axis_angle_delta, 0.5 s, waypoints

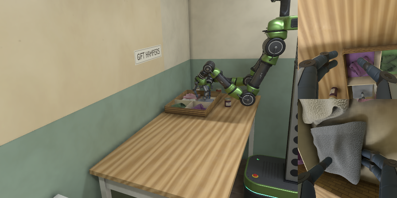R 604 -78 820, 1 42 -91, -2 -91 -42, 65, tips 0 -43 145, 12 39 147, -12 39 147. L 546 297 967, 0 1 -100, 98 -21 0, 43, tips 0 31 145, 12 -29 147, -12 -29 147. Base. Camera 50 1968 1500, 47 -83 -29, -88 -47 -8

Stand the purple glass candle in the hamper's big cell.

right position: 0.0 1.3 10.7; rotation: -1.00 0.04 -0.01 9.6; gripper: 6.7; thumb: 0.0 0.1 0.0; index: 0.0 0.2 0.0; middle: 0.0 0.2 0.0
left position: 0.0 0.0 0.0; gripper: 4.2; thumb: 0.0 0.0 0.0; index: 0.0 0.0 0.0; middle: 0.0 0.0 0.0
base: 0.0 0.0 0.0
